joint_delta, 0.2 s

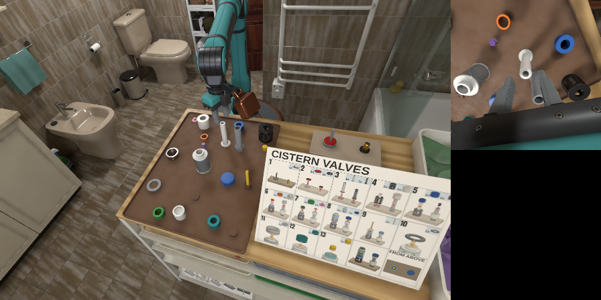R joints 17 -2 95 0 87 -57, 610 -168 149, 0 0 -100, -64 77 0, 38. Base. Camera 1304 -191 737, -67 2 -74, 15 98 -11

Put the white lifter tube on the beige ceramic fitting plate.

R500499532500468500500 B500500500
